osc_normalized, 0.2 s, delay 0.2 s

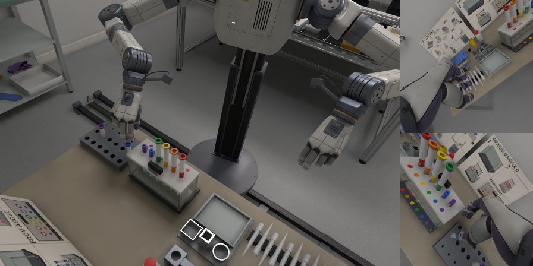R 567 -222 956, 0 0 -100, 99 15 0, 36, tips 15 21 124, 24 72 126, 7 73 125, -10 40 66, -21 39 59. L 519 300 1042, 0 0 -100, -94 35 0, 16, tips 15 -31 124, 24 -62 125, 7 -63 125, -10 -40 66, -21 -39 59. Camera 1085 157 1593, -68 -20 -71, -37 92 9

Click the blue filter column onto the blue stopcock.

[-0.009, -0.039, -0.092, 0.000, 0.000, 0.000, 0.24, 0.000, 0.000, 0.000, 0.000, 0.000, 0.000, 0.000, 0.000, 0.000, 0.000, 0.000, 0.000, 0.000, 0.000, 0.000, 0.000, -0.001, 0.000, 0.000, 0.000, 0.000, 0.67, 0.000, 0.000, 0.000, 0.000, 0.000, 0.000, 0.000, 0.000, 0.000, 0.000, 0.000, 0.000, 0.000, 0.000, 0.000]
